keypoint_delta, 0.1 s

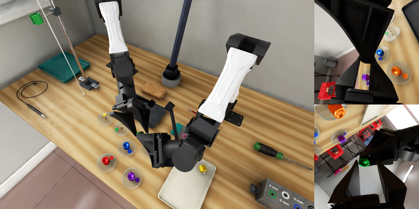R -57 497 292, 20 35 -92, 86 -50 0, 42. L -55 502 280, -90 40 20, 44 77 46, 24. Camera 634, 0 77 64, 100 1 0

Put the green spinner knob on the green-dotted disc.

R501500497500500499500501499 L500500500496493495505508505
